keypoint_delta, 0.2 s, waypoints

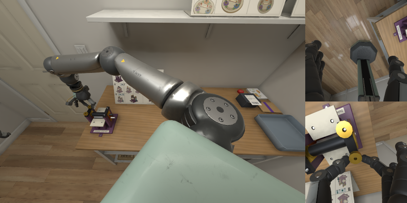R -421 529 433, -3 100 1, -97 -4 26, 20, tips 0 -21 144, 23 81 144, 0 17 146, -23 78 145. L -547 331 84, 0 100 0, 59 0 81, 126, tips 0 76 145, 23 -74 147, 0 -74 147, -23 -74 147. Base. Head -54 48. Camera 704, 0 75 67, 100 0 0

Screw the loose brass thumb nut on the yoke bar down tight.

R498497497497501507503501490t500501499i500500500m500499500r500500500 L499500499 B500500500
